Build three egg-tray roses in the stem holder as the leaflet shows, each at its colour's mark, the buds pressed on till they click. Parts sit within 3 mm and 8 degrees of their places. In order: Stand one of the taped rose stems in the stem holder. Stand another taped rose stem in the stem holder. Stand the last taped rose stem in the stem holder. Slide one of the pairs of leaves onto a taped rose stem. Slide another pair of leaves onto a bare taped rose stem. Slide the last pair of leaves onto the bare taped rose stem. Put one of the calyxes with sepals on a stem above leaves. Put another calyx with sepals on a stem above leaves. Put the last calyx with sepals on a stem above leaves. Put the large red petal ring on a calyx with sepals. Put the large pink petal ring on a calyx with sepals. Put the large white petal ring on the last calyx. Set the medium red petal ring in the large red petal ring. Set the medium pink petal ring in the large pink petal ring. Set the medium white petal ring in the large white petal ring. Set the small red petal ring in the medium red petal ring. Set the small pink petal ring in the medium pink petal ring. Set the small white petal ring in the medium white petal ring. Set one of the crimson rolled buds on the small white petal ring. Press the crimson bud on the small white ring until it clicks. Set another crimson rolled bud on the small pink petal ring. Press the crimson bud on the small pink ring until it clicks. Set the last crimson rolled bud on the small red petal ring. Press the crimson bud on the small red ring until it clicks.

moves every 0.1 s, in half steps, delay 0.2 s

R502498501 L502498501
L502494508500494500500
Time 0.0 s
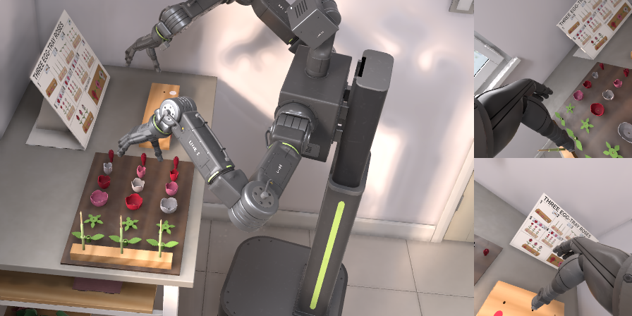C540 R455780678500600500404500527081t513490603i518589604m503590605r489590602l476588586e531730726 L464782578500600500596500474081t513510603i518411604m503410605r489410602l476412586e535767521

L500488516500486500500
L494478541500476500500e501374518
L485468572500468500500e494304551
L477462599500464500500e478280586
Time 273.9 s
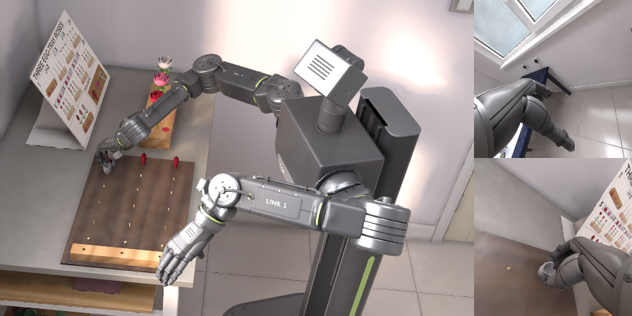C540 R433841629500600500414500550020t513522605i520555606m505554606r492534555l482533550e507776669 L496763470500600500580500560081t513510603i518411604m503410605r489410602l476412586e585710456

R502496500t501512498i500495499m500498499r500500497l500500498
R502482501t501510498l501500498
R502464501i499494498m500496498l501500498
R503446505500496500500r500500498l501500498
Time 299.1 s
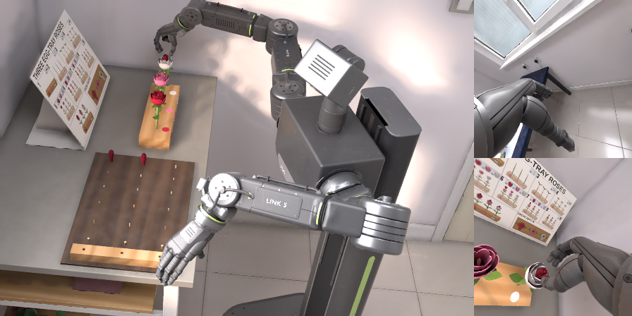C540 R468798730500600500410499543028t513519605i520559606m505559605r492534555l482533550e559754693 L496763471500600500580500560081t513510603i518411604m503410605r489410602l476412586e585710456

hold
hold
hold
Rt500505500i500495500m500496500
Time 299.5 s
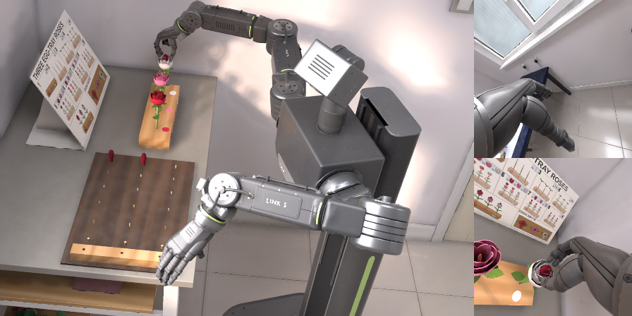C540 R468801730500600500410500543028t513519605i520559606m505559605r492534555l482533550e559755693 L496763471500600500580500560081t513510603i518411604m503410605r489410602l476412586e585710456

Rt500506500i500493500m500495500
Ri500493500m500495500
Rt500505500i499493500m500495500
Rt500505500i499493500m500495500
Rt500505500i500493499m500495500
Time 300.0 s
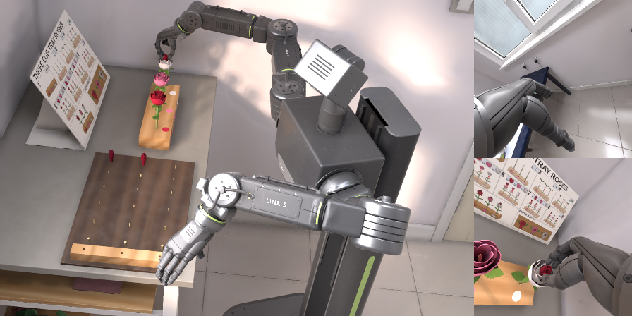C540 R468801730500600500410500543016t513524605i520552606m505554605r492534555l482533550e559755693 L496763471500600500580500560081t513510603i518411604m503410605r489410602l476412586e585710456

Rt500500499i500498499m500495500
Rt500500499m500495500
Rm500495500
Rm500495500
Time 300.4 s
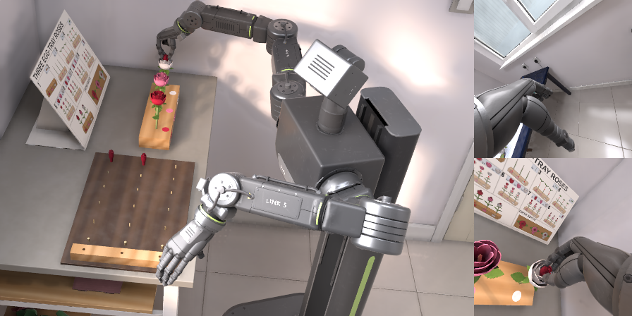C540 R468801730500600500410500543011t512525605i521549606m505548605r492534555l482533550e559755693 L496763470500600500580500560081t513510603i518411604m503410605r489410602l476412586e585710456

Rt501506499i499496499m500499499
Rt501510498i499495499m500499498r500500498l500500498
Rt501509498
Rm499498499r500500497
